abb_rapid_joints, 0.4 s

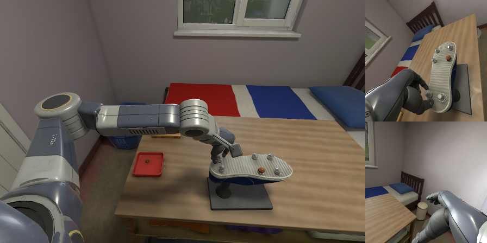R joints 96 54 -11 121 66 -103 29, 302 -502 374, 61 8 -79, 60 -70 39, 96, tips 15 -12 123, 21 106 124, 4 106 125, -13 107 122, -28 104 102. L joints 37 91 -87 106 66 -65 46, 491 52 192, 0 0 -100, -88 48 0, 13, tips 15 -27 125, 15 -67 126, 7 -43 72, -10 -41 64, -21 -39 58. Torso joints 542. Base. Head 22 39. Camera 112 31 635, 72 29 -63, 37 -93 0
T_ROB_R: MoveAbsJ [95.7,53.6,-10.5,121.0,66.3,-103.0,29.0], vmax, fine, tool0;
T_ROB_R: g_MoveTo 96.0;
T_ROB_R: Set_thumb [14.9,-12.0,123.1];
T_ROB_R: Set_index [21.1,105.6,124.2];
T_ROB_R: Set_middle [3.9,106.3,125.3];
T_ROB_R: Set_ring [-12.5,106.7,121.6];
T_ROB_R: Set_little [-28.1,104.4,102.2];
T_ROB_L: MoveAbsJ [37.0,91.0,-86.9,106.0,66.1,-65.3,45.8], vmax, fine, tool0;
T_ROB_L: g_MoveTo 13.0;
T_ROB_L: Set_thumb [14.9,-27.2,124.6];
T_ROB_L: Set_index [15.2,-67.4,126.0];
T_ROB_L: Set_middle [6.8,-43.0,71.6];
T_ROB_L: Set_ring [-9.7,-40.6,64.1];
T_ROB_L: Set_little [-20.9,-38.6,58.4];
Set_torso [542.2];
Set_base [0.0,0.0,0.0];
Set_head [21.7,39.1];

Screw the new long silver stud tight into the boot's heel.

T_ROB_R: MoveAbsJ [95.8,52.8,-10.7,121.3,66.1,-102.7,28.5], vmax, fine, tool0;
T_ROB_L: MoveAbsJ [19.4,93.1,-89.3,101.4,56.9,-96.8,99.0], vmax, fine, tool0;
T_ROB_L: Set_thumb [14.8,-27.4,124.6];
T_ROB_L: Set_index [15.2,-67.2,126.0];
T_ROB_L: Set_middle [6.1,-43.9,74.6];
T_ROB_L: Set_ring [-9.7,-40.6,64.8];
T_ROB_L: Set_little [-20.4,-38.7,58.7];
Set_torso [545.5];
